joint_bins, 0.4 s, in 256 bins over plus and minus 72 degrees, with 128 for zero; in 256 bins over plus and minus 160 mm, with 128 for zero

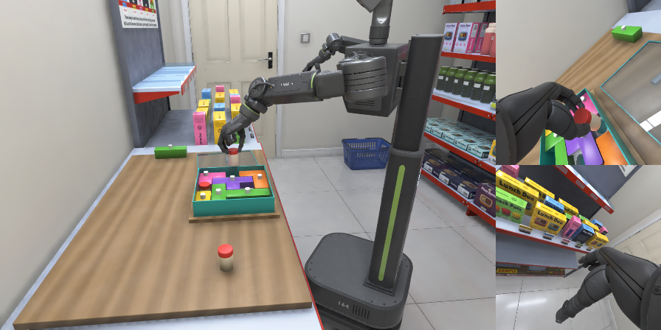R joints 122 92 -107 133 -105 74 -137, 417 -336 242, 0 0 -100, 100 0 0, 81, tips 13 -10 103, 18 89 104, 3 90 105, -11 90 102, -24 88 86. L joints 76 115 -87 127 56 -58 64, 339 515 142, -1 -1 -100, -78 -62 1, 24, tips 12 -21 104, 20 -57 105, 5 -58 105, -9 -36 47, -18 -35 43. Torso joints 692. Base. Camera -195 1268 490, 49 -77 -40, -85 -53 -2

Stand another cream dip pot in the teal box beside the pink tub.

128 128 128 128 128 128 128 255 128 128 128 128 128 128 128 128 128 128 128 128 128 128 128 128 127 127 126 127 128 131 30 128 128 128 128 128 128 128 128 128 128 128 128 128 128 128 128 128 128 128
